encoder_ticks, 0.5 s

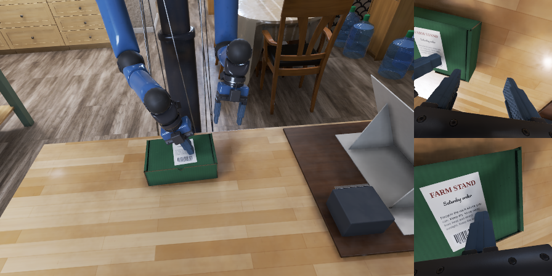R joints -24 17 83 19 -93 23, 497 48 94, -2 34 -94, -6 94 34, 0. L joints 1 -6 125 11 -102 6, 442 184 169, 29 -18 -94, -3 98 -20, 70. Torso joints 756. Base. Camera 1113 103 705, -74 1 -67, 5 100 -4
1774,2242,2994,2259,994,2307,0,2064,1985,3469,2172,884,2117,70,756,0,0,2048

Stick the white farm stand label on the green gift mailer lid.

1832,2134,3252,2159,884,2260,42,1996,1937,3543,2016,889,2125,70,756,0,0,2048
